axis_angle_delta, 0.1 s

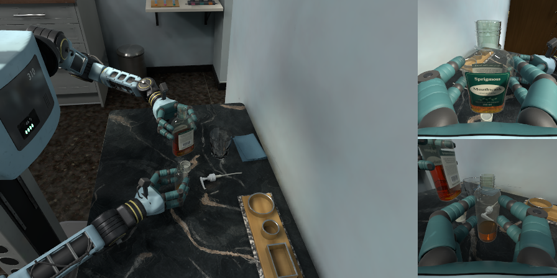R 459 -28 103, 71 71 -5, 71 -71 0, 30, tips 19 -23 131, 19 24 131, -19 23 131, -19 -23 131. L 463 118 181, 57 -82 -9, -82 -57 0, 66, tips 19 41 131, 19 -41 131, -19 -41 131, -19 41 131. Base. Camera 516 -554 717, 3 76 -65, 100 -2 3

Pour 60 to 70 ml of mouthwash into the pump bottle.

right position: -0.1 0.0 0.1; rotation: -0.04 -0.94 -0.33 0.2; gripper: 1.5; thumb: 0.0 1.6 -0.6; index: 0.0 -2.5 -1.0; middle: 0.0 -2.4 -1.0; ring: 0.0 2.3 -0.9
left position: -0.2 0.0 0.1; rotation: -0.82 -0.48 0.31 0.1; gripper: 5.1; thumb: 0.0 -1.7 -0.2; index: 0.0 2.6 -0.4; middle: 0.0 2.7 -0.4; ring: 0.0 -2.6 -0.4
base: 1.0 -0.9 -1.5
